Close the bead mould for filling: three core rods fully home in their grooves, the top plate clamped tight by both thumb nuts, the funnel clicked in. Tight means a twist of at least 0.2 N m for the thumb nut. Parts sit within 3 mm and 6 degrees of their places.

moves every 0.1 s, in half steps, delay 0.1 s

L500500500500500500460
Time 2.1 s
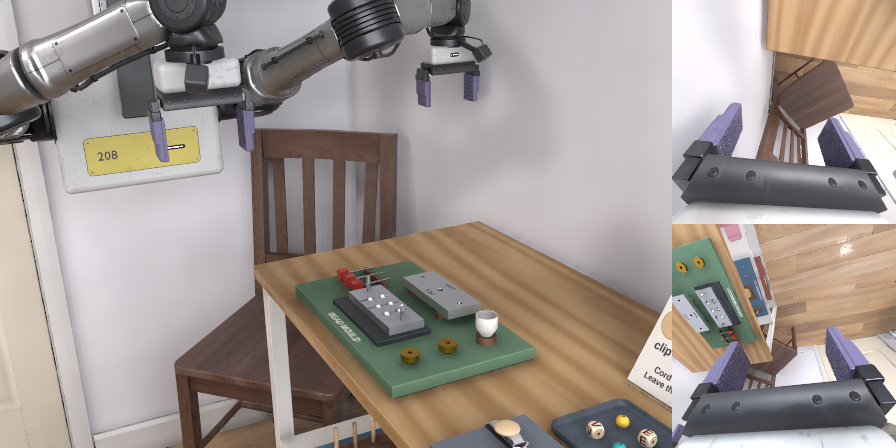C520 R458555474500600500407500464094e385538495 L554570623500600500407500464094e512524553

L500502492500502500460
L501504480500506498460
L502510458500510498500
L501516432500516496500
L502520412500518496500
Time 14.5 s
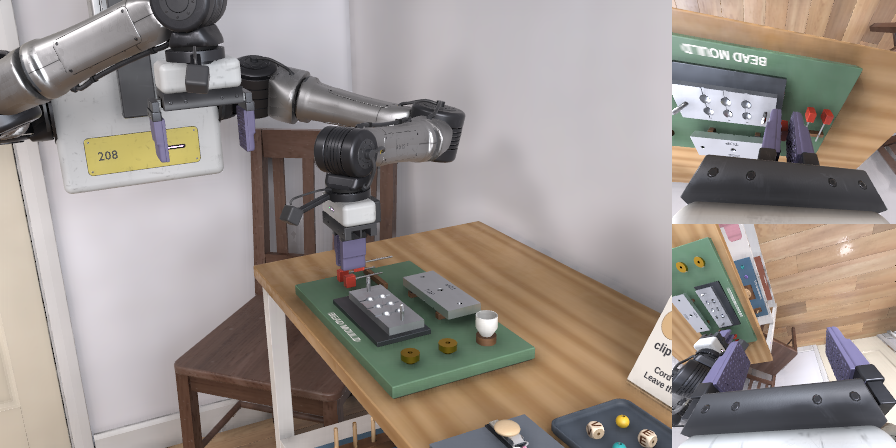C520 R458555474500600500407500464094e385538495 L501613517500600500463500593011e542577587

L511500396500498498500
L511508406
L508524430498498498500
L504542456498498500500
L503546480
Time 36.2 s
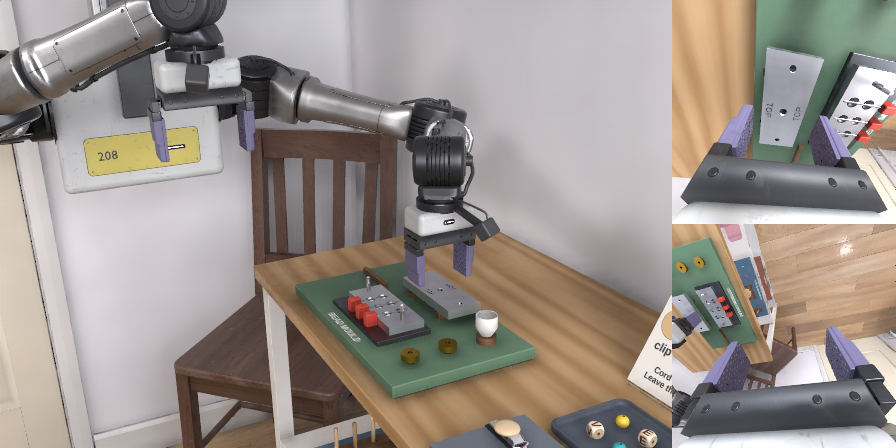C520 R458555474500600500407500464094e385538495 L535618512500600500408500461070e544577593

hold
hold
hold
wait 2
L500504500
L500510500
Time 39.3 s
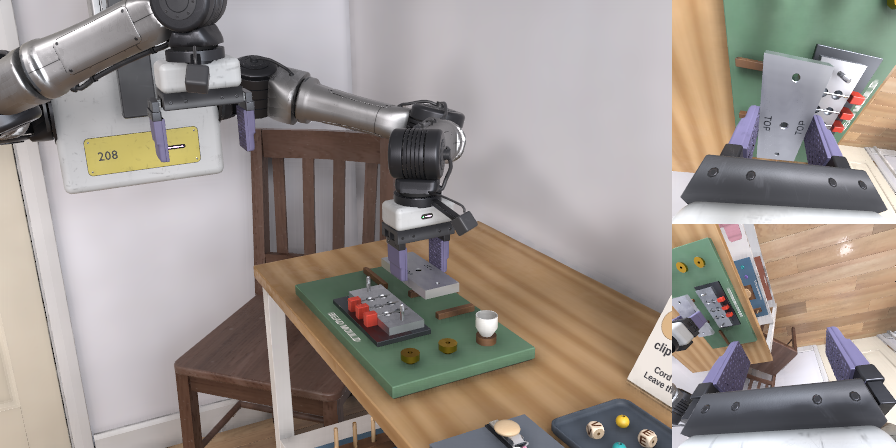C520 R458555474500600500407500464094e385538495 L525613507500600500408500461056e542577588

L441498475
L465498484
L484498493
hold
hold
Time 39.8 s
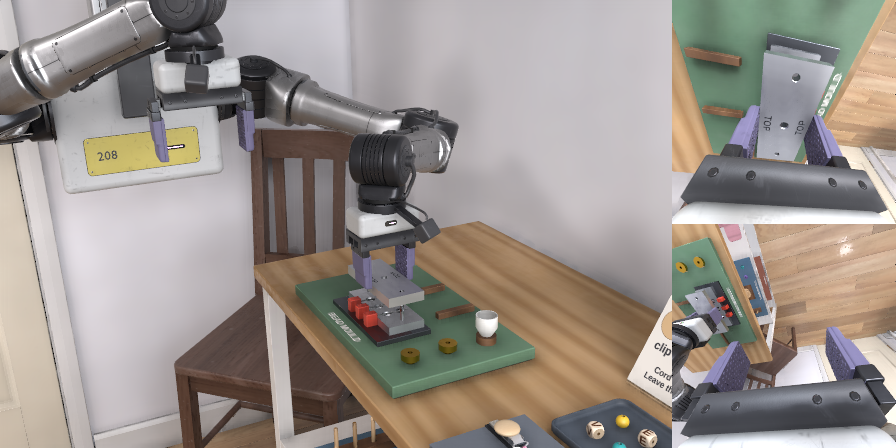C520 R458555474500600500407500464094e385538495 L513613503500600500408500461056e538579580

L500498498
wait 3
L500500500
L500504500
L500508500
L502510500
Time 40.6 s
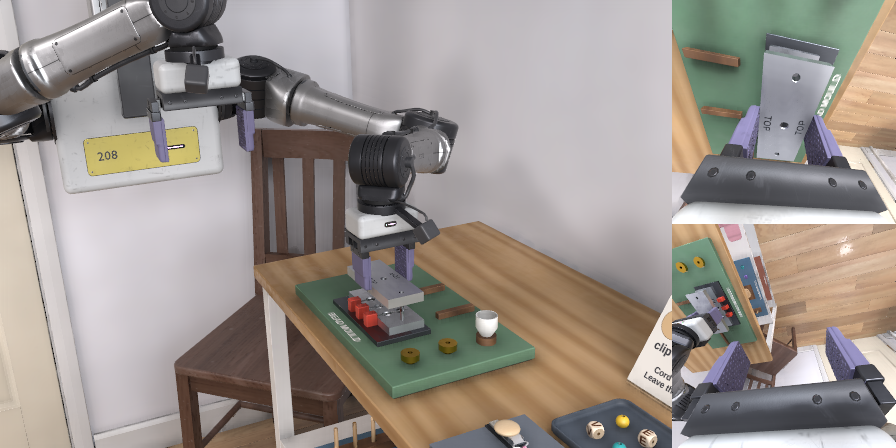C520 R458555474500600500407500464094e385538495 L513614503500600500408500461056e538579579

L502508500
L500506500
L500504500
hold
hold
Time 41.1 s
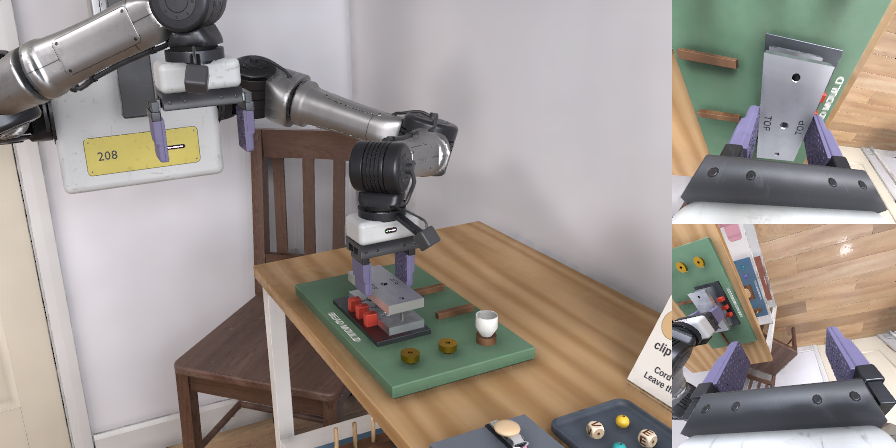C520 R458555474500600500407500464094e385538495 L513616503500600500408500461056e538580580

hold
L502504500
L502510500
L502514500
L502514500
L500512500
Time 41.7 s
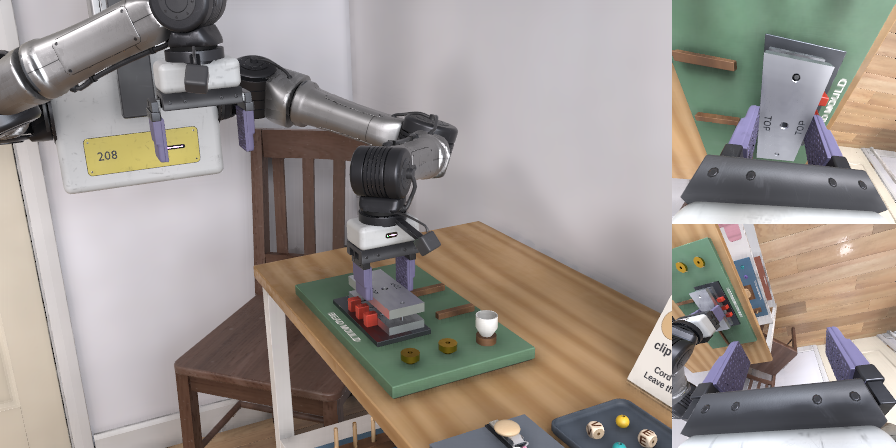C520 R458555474500600500407500464094e385538495 L514618503500600500408500461056e538581580

L500510500
L500508500
L500506500
hold
hold
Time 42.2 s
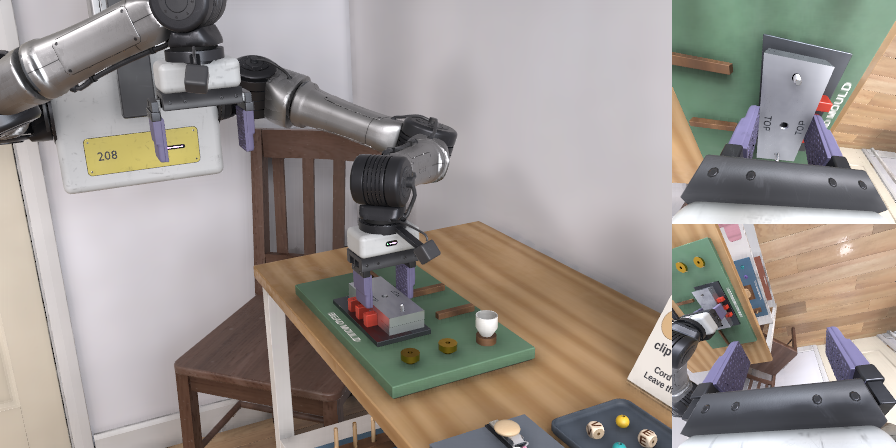C520 R458555474500600500407500464094e385538495 L514621503500600500408500461056e537582580

L500500500500500500510
hold
hold
hold
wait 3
L500488500
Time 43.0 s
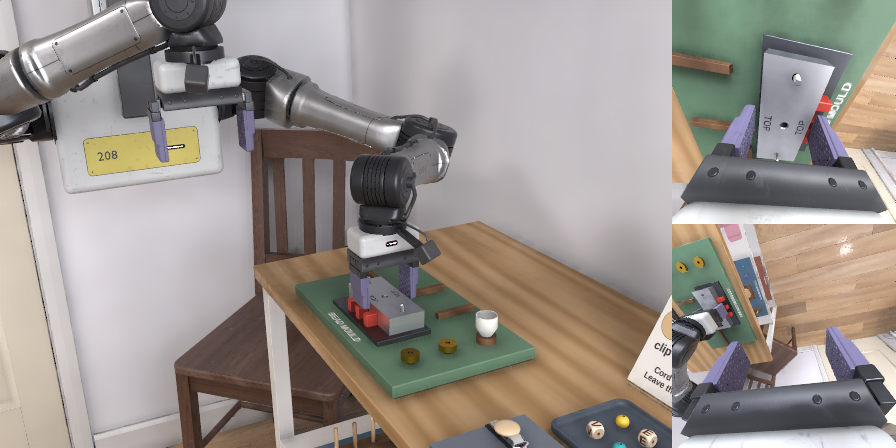C520 R458555474500600500407500464094e385538495 L514621503500600500408500461066e537582580

L500476496500498500472
L503468478500492500500
L508470456500484500500e486480463
L511480436500468500500e475482449
L514492429500452500500
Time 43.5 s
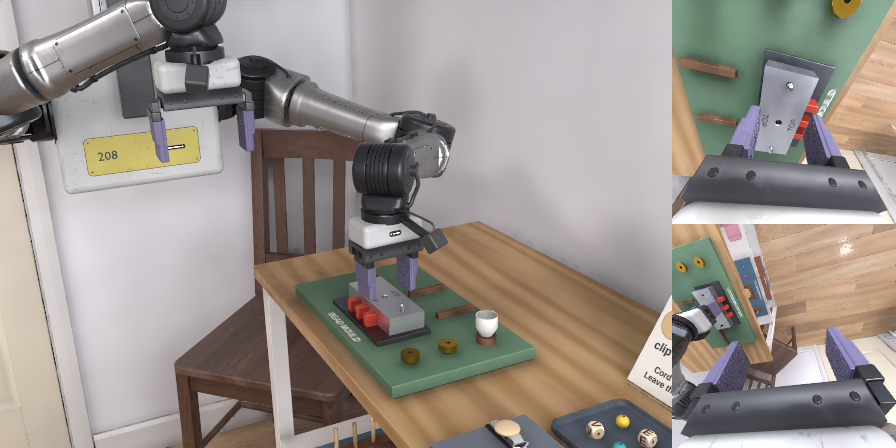C520 R458555474500600500407500464094e385538495 L514616499500600500410500456054e536580576

L512500424500440500500
L512500424498434500500
L514500425498434498500
L514502427500438498500
L511514434500450498500
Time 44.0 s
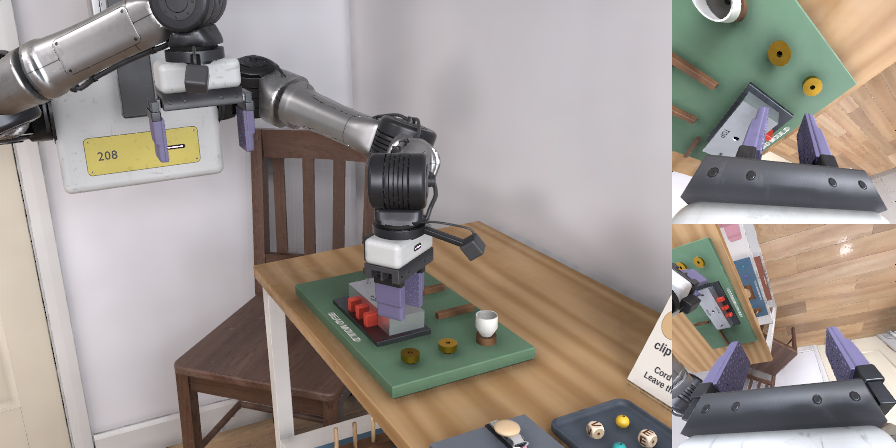C520 R458555474500600500407500464094e385538495 L518615478500600500448500415038e525578560

L509530446498466500500
L508536468498482500500
L505532488
L502520498500498498500
L500510498
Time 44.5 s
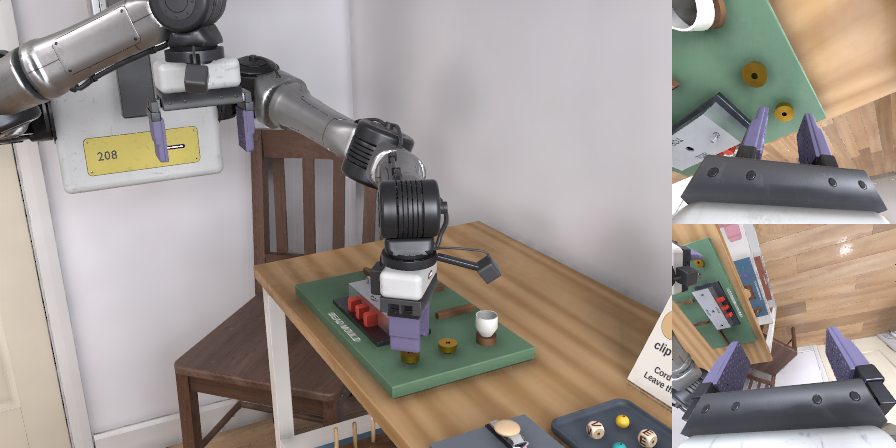C520 R458555474500600500407500464094e385538495 L520621469500600500467500406038e515577550

hold
hold
hold
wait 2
L500508502
L500516502
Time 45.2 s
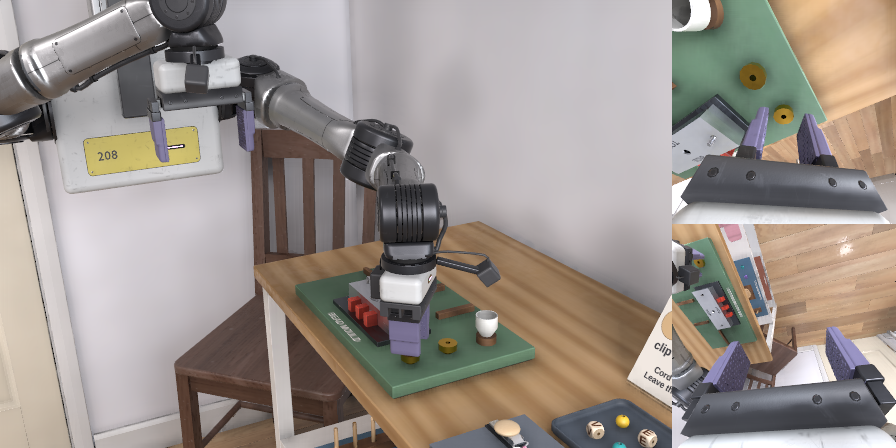C520 R458555474500600500407500464094e385538495 L520622468500600500467500406038e514577550

L500524502
L500524500
L500518500
L500510500
hold
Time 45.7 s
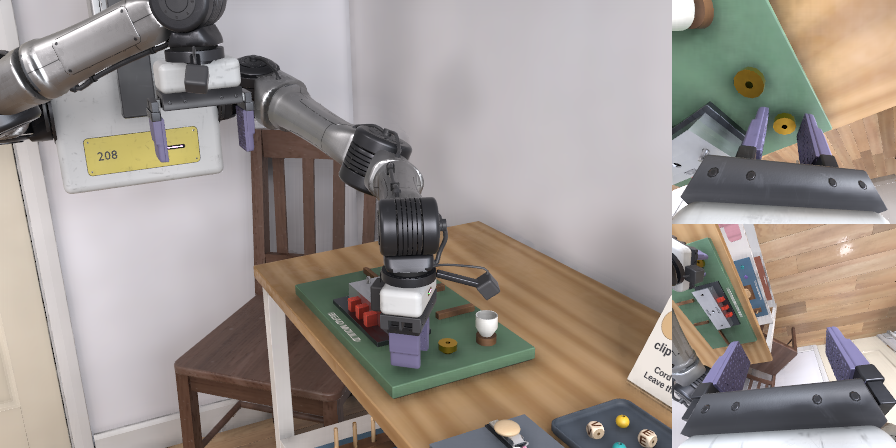C520 R458555474500600500407500464094e385538495 L520627469500600500467500406038e514580550

L502502500
L500500500500500500476
L500500500
hold
hold
hold
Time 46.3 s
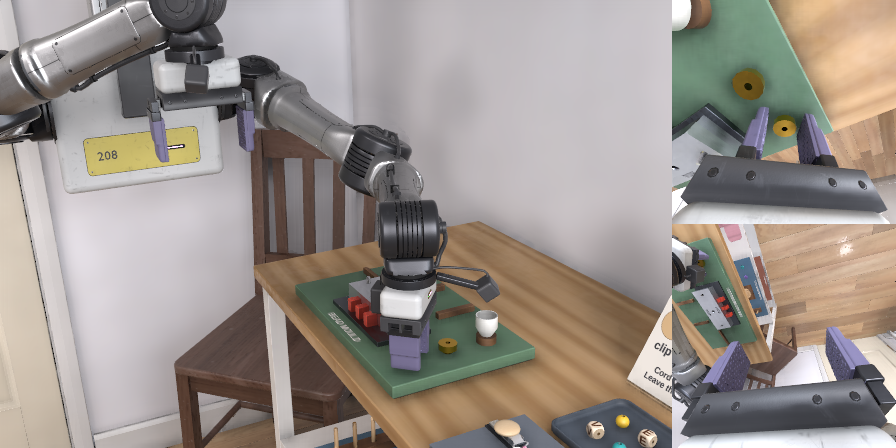C520 R458555474500600500407500464094e385538495 L520627469500600500467500406038e513580550

hold
hold
hold
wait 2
L500490500
L500476500
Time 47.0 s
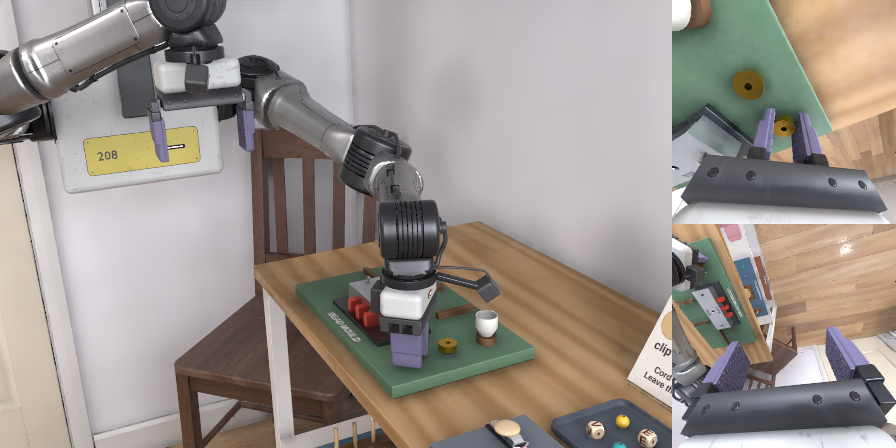C520 R458555474500600500407500464094e385538495 L520627469500600500467500406024e513580550

L500454502
L500442508500496500500e520474509
L495446526500488500500e537480526
L488462547500476500500
L483482563500460502500
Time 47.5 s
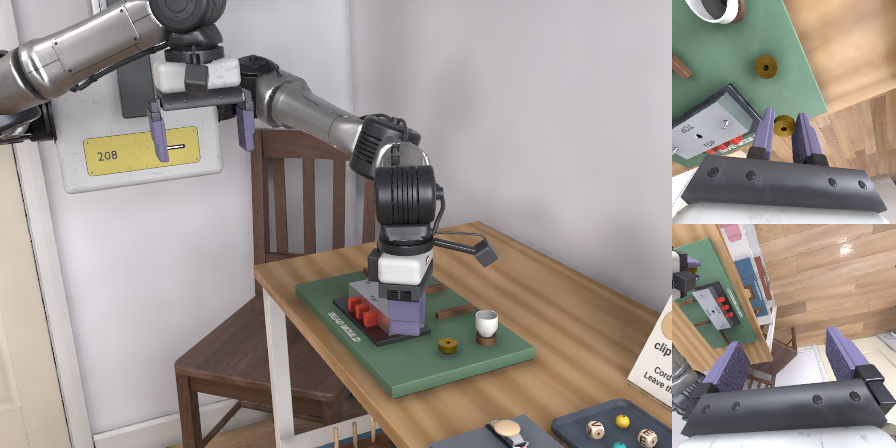C520 R458555474500600500407500464094e385538495 L519615472501600500473500404024e518576552

L481496569500448502500
L482502571502442502500
L482502571502442500500
L482504571500448500500
L480504571500456502500
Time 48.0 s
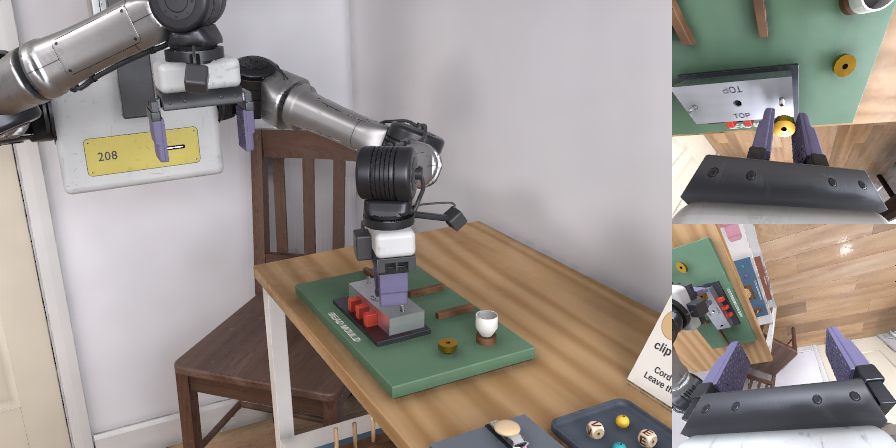C520 R458555474500600500407500464094e385538495 L515614489501600500518500402024e529582567

L480502573500472502500
L480502573502486500500e533498558
L480502575e537482560
L482502575e533486558
L485502559
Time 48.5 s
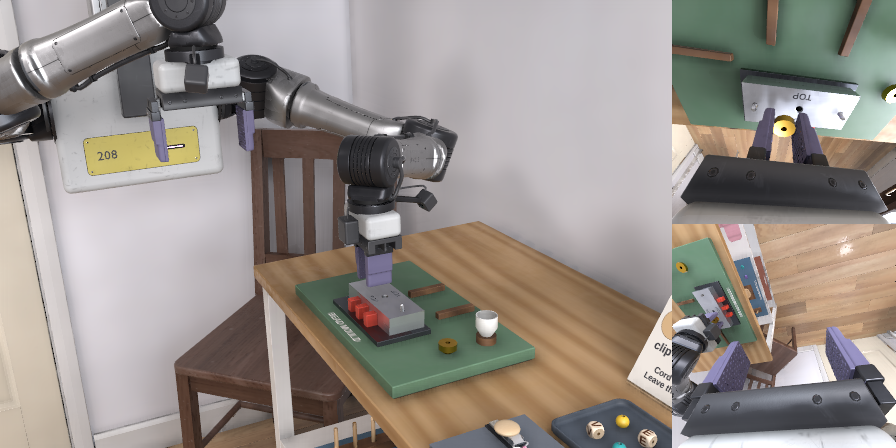C520 R458555474500600500407500464094e385538495 L510614508501600500535499406024e538583581

L490502540
L495500518
hold
hold
hold
hold
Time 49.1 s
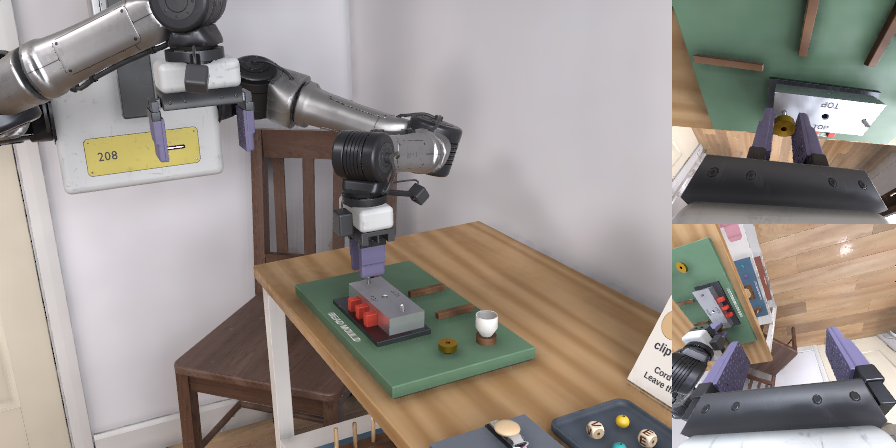C520 R458555474500600500407500464094e385538495 L508615515500600500535500406024e541583588

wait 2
L500502500
L500504502
L500508502
L500508500
L500506500
L500504500
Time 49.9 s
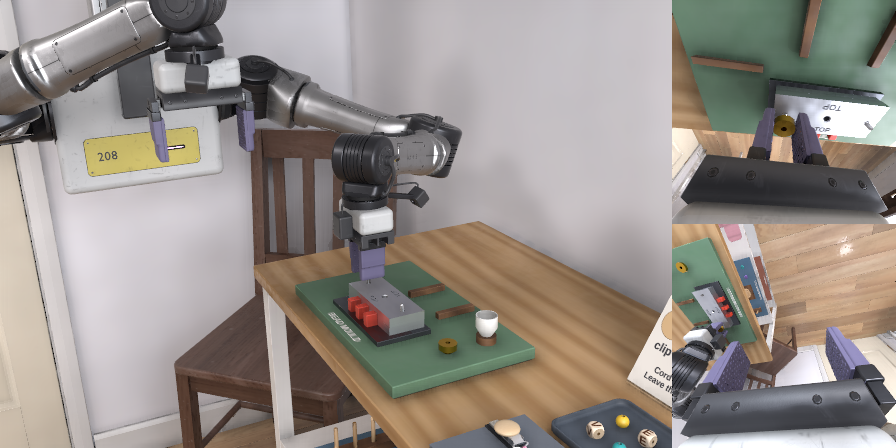C520 R458555474500600500407500464094e385538495 L508616516500600500535500406024e541584589

L500504500
hold
hold
hold
L500504500
L500506500
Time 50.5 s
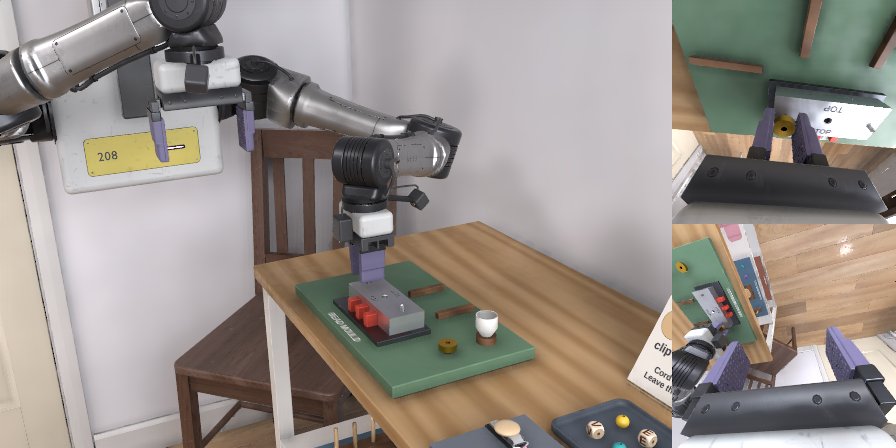C520 R458555474500600500407500464094e385538495 L508617515500600500535500406024e541584589

L500506500
L500504500500504500500
L500504500500522500500
L500504500500548500500
L500504500500578500500
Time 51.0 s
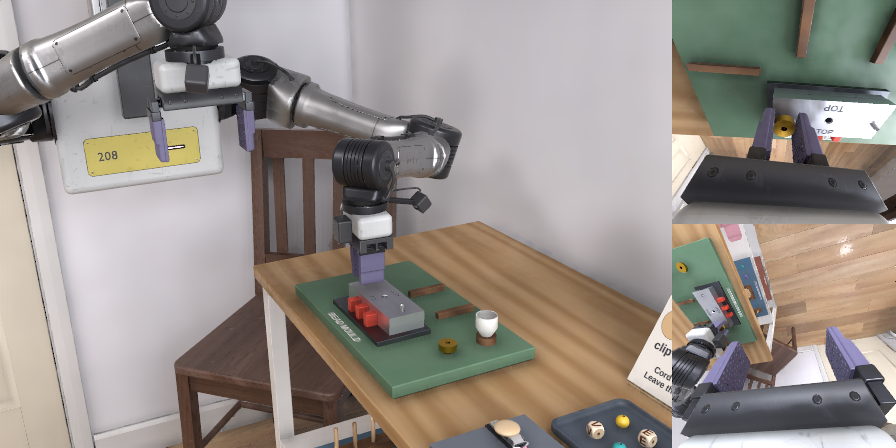C520 R458555474500600500407500464094e385538495 L508618515500600500525500403024e541584589

L500504500500602500500
L500504500500616500500
L500504500500618500500e506482502
L500504500500618500500
L500504500500618500500
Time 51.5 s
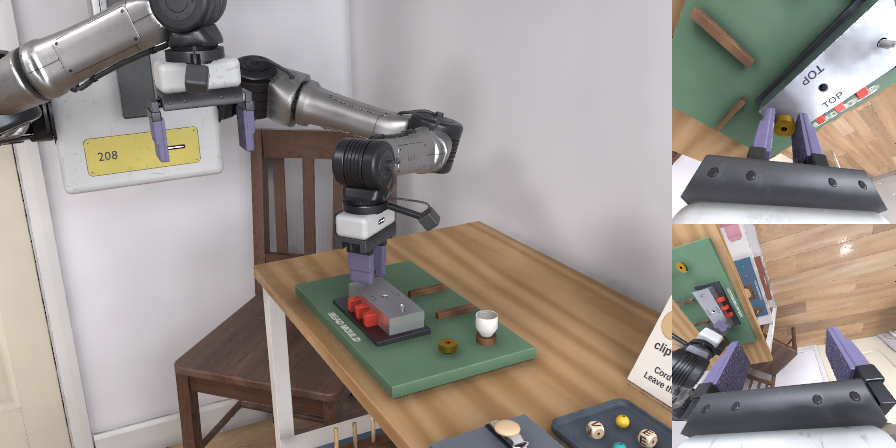C520 R458555474500600500407500464094e385538495 L508618516500600500439500421024e542582589

L500504500500618500500
L500504500500618500500
L500504500500618500500
L500504500500620498500
L500504500500620498500e502488498
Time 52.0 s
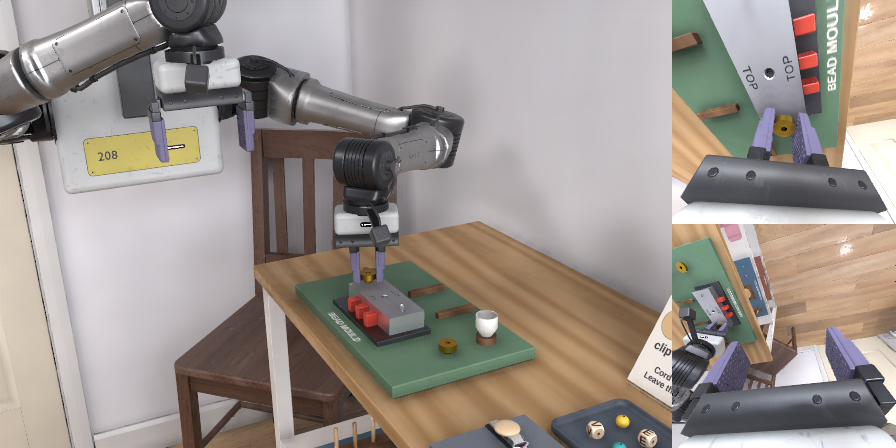C520 R458555474500600500407500464094e385538495 L508618516500600500401500512024e542579589

L500504500500618500500
L500504500500618500500
L500504500500618498500
L500504500500618498500
L500504500500618498500e502488498
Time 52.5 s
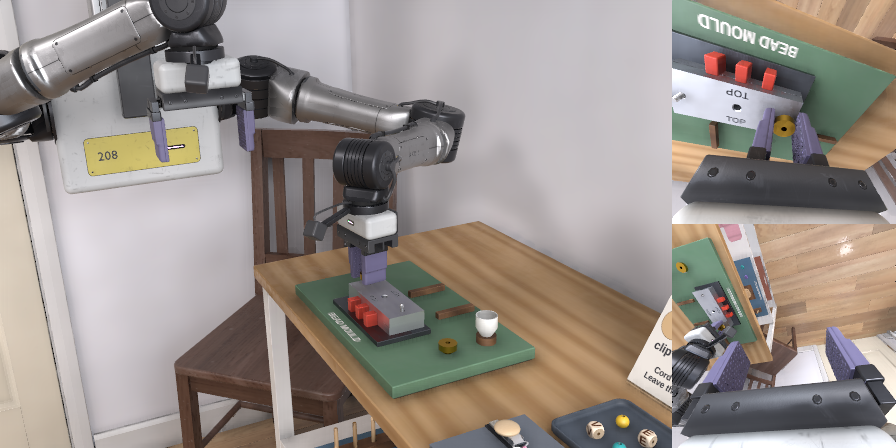C520 R458555474500600500407500464094e385538495 L508618515500600500460500592024e543577589

L500504500500618500500
L500504500500618500500
L500504500500618500500
L500504500500618500500
L500504500500618500500
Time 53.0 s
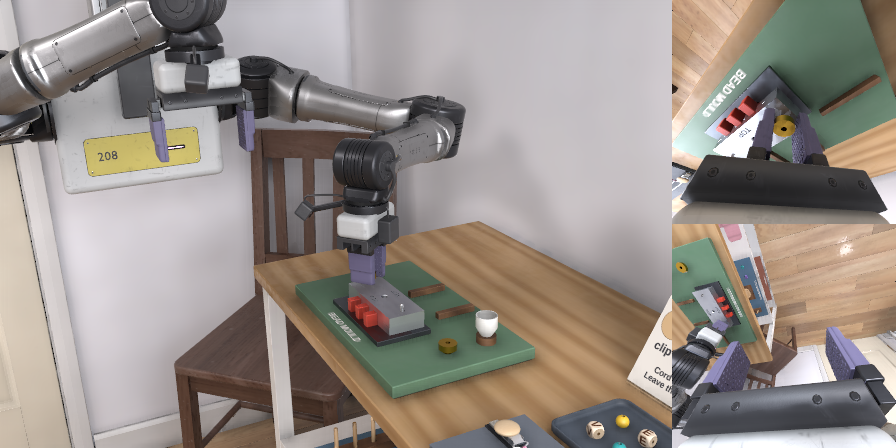C520 R458555474500600500407500464094e385538495 L508618515500600500549500587024e543575589

L500504500500618500500e502488500
L500504500500618498500
L500504500500614498510
L500504500500596500508
L500504500500570500500
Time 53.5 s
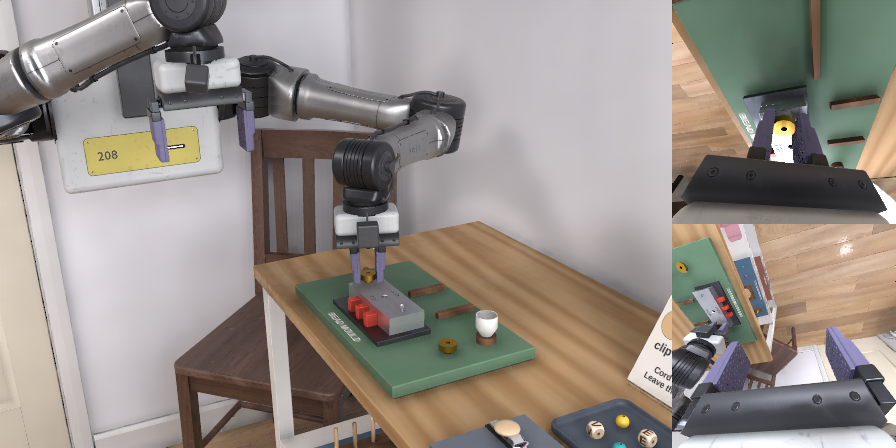C520 R458555474500600500407500464094e385538495 L508618515500600500600500503024e544573589

L500504500500538500500
L500504500500516500500
hold
hold
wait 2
L500500500500476500500
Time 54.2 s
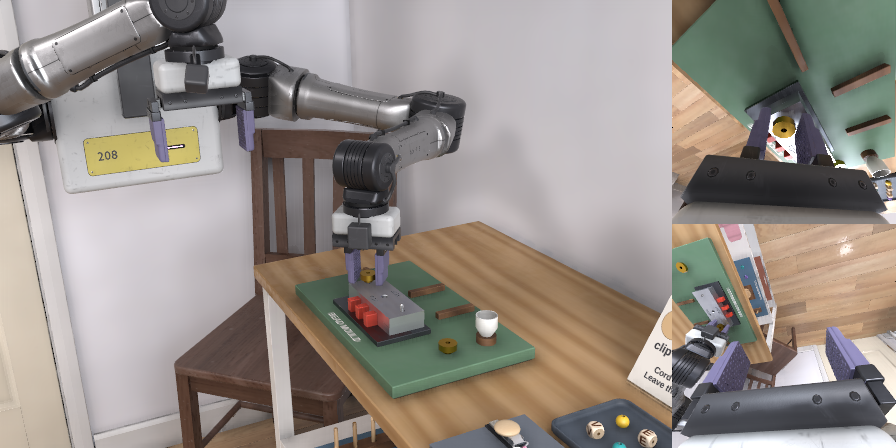C520 R458555474500600500407500464094e385538495 L508618515500600500595500470032e544572589

L500498500500450500500
L500498500500418500500
L500500500500396500500e500500500
L500502500500384500500
L500500500500382500500
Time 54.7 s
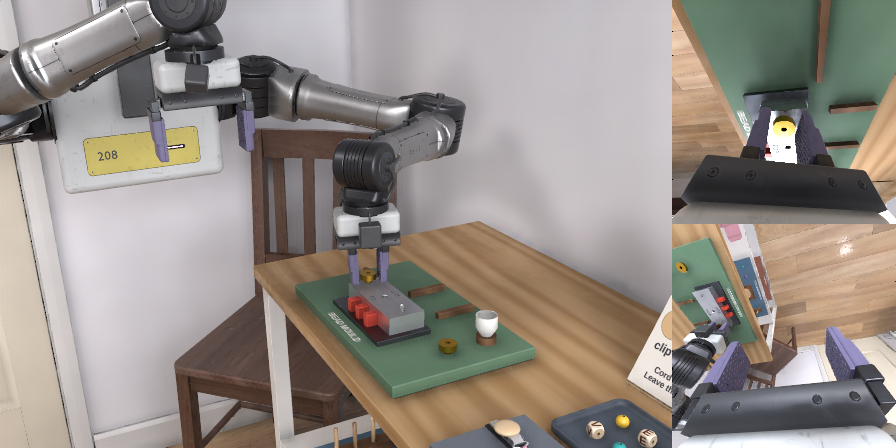C520 R458555474500600500407500464094e385538495 L508618515500600500599500511032e544573589

L500500500500382500500
L500500500500384500500
L500500500500382500500
L500500500500382500500e500506502
L500498500500382500500
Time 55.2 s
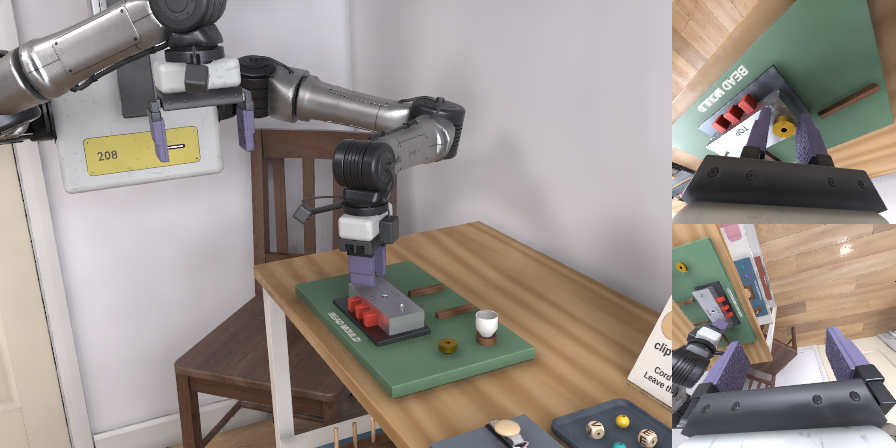C520 R458555474500600500407500464094e385538495 L508618515500600500541500591032e543575589

L500500500500382500500
L500500500500382500500
L500500500500382500500e498504498
L500500500500382500500
L500500500500382500500
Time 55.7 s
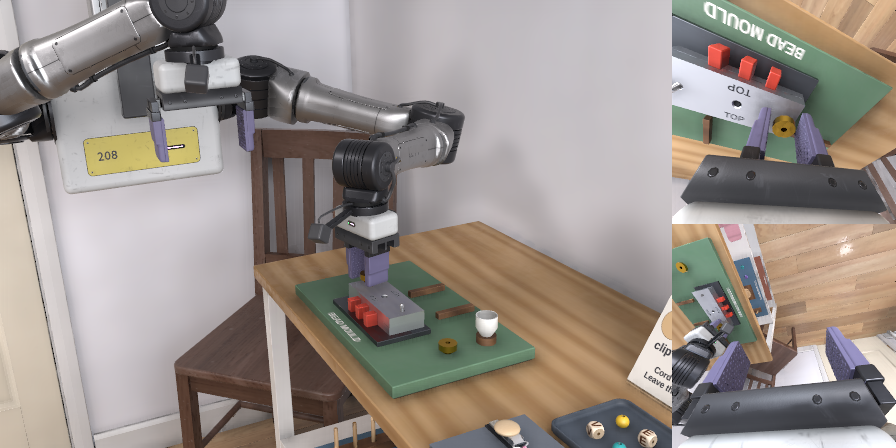C520 R458555474500600500407500464094e385538495 L508618515500600500442500581032e543577589

L500500500500382500500
L498500500498382500500
L500500500500382500500e500506502
L500500500500382502500
L500500500500382500500
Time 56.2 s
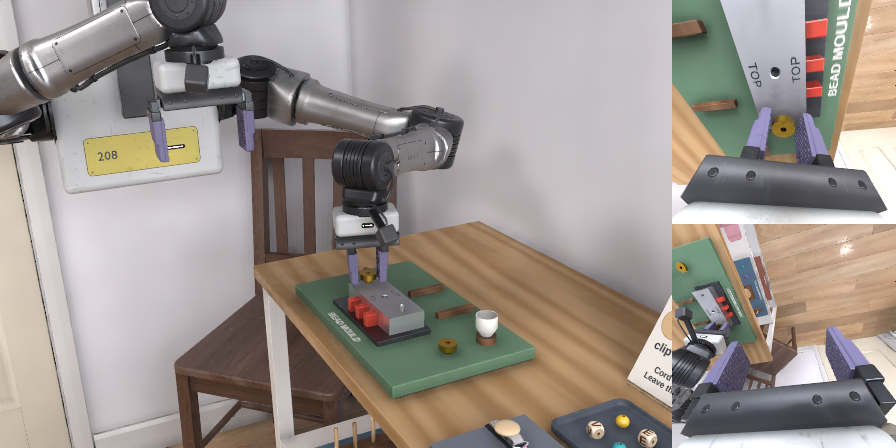C520 R458555474500600500407500464094e385538495 L508618516500600500402500480032e542580589

L500500500500382500500
L498500500500382500500
L500500500500382500500
L500500500498382500500e498508502
L500500500498382500500
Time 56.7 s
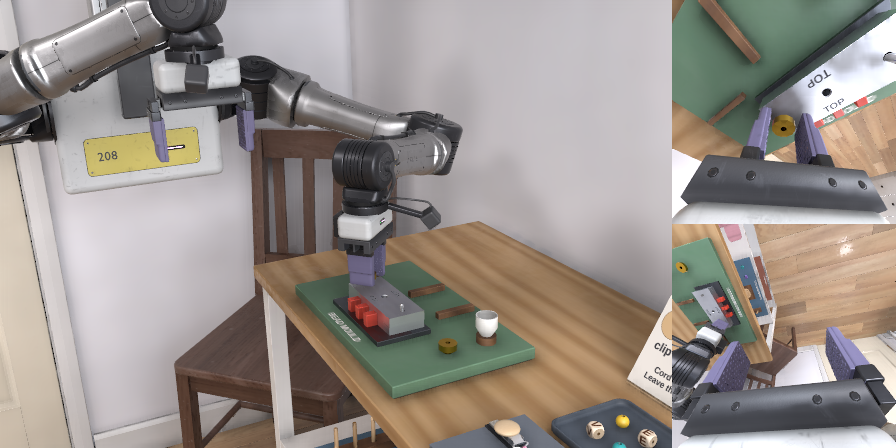C520 R458555474500600500407500464094e385538495 L508618515500600500467500405032e541583589

L502500500500382500500
L500500500500386500481
L500500500500406500500
L498500500500434500500e500502500
L500500500500484500500
